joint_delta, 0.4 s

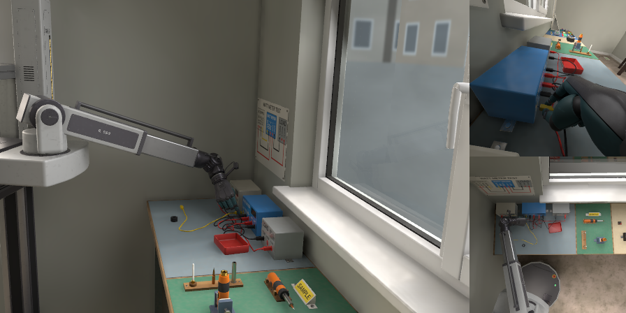R joints -38 70 220 -48 -75 145, 689 315 36, 48 6 -88, 14 -99 1, 0, tips 14 47 119, 15 66 122, 7 33 71, -8 29 65, -17 31 57. Torso joints 690. Base. Camera 857 -1565 678, -10 97 -22, 99 11 4

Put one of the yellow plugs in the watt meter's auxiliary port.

R499509538524427559500t511536472i512449469m500499499r500500498l501500501 B500500500
